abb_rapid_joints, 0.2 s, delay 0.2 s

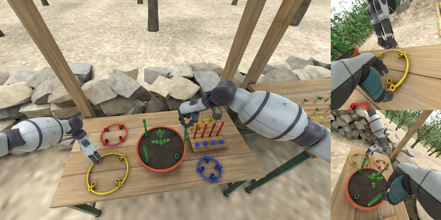R joints 62 49 -61 115 75 -62 -15, 572 -83 363, 0 0 -100, 33 94 0, 0, tips 22 45 153, 25 69 155, 9 56 79. L joints 65 59 -94 68 121 -71 -131, 501 484 66, 0 0 -100, 57 82 0, 61, tips 22 -18 153, 34 -98 154, 9 -99 154. Torso joints 548. Head 3 46. Camera 136 4 908, 70 4 -72, 5 -100 0
T_ROB_R: MoveAbsJ [61.8,49.1,-60.5,115.1,75.2,-62.0,-14.6], vmax, fine, tool0;
T_ROB_R: g_MoveTo 0.0;
T_ROB_R: Set_thumb [21.6,45.2,152.9];
T_ROB_R: Set_index [25.0,69.1,155.3];
T_ROB_R: Set_middle [9.0,55.7,78.7];
T_ROB_L: MoveAbsJ [65.2,58.5,-93.9,67.6,120.5,-70.8,-131.4], vmax, fine, tool0;
T_ROB_L: g_MoveTo 60.6;
T_ROB_L: Set_thumb [21.7,-17.5,153.1];
T_ROB_L: Set_index [33.8,-98.3,154.4];
T_ROB_L: Set_middle [9.0,-98.8,154.5];
Set_torso [547.8];
Set_head [2.9,45.9];

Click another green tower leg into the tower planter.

T_ROB_R: MoveAbsJ [58.4,48.3,-63.1,122.3,66.9,-60.9,-6.1], vmax, fine, tool0;
T_ROB_R: g_MoveTo 0.6;
T_ROB_R: Set_thumb [22.6,54.6,150.1];
T_ROB_R: Set_index [26.4,59.0,152.0];
T_ROB_R: Set_middle [9.0,55.8,78.6];
T_ROB_L: MoveAbsJ [65.2,58.6,-93.9,67.7,120.5,-70.8,-131.3], vmax, fine, tool0;
T_ROB_L: g_MoveTo 61.1;
T_ROB_L: Set_thumb [21.4,-16.7,153.4];
T_ROB_L: Set_index [33.7,-98.2,154.1];
T_ROB_L: Set_middle [9.0,-98.7,154.5];
